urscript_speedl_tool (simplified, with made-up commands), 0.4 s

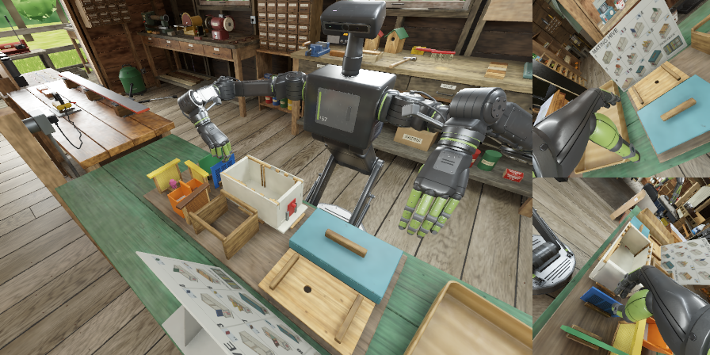R -190 513 756, -1 100 1, 77 2 -64, 15, tips 15 32 125, 24 62 125, 6 62 125, -10 40 67, -21 39 60. L 301 393 356, 0 100 0, 64 0 77, 96, tips 15 12 123, 21 -106 124, 4 -106 125, -13 -107 122, -28 -104 102. Base. Camera 646, -3 63 77, 100 4 0

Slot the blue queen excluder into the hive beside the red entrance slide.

right: speedl(in_tool([0.000, 0.001, 0.025, 0.00, 0.00, 0.00]), a=5)
right: rq_move(222)
right: set_thumb([0.000, 0.007, -0.001])
right: set_index([0.000, -0.006, 0.000])
right: set_middle([0.000, -0.004, 0.001])
right: set_ring([0.000, 0.000, 0.000])
right: set_little([0.000, 0.000, 0.000])
left: speedl(in_tool([0.000, 0.000, 0.000, 0.00, 0.00, 0.00]), a=5)
left: rq_move(0)
left: set_thumb([0.000, 0.000, 0.000])
left: set_index([0.000, 0.000, 0.000])
left: set_middle([0.000, 0.000, 0.000])
left: set_ring([0.000, 0.000, 0.000])
left: set_little([0.000, 0.000, 0.000])
set_base([0.000, 0.000, 0.000])
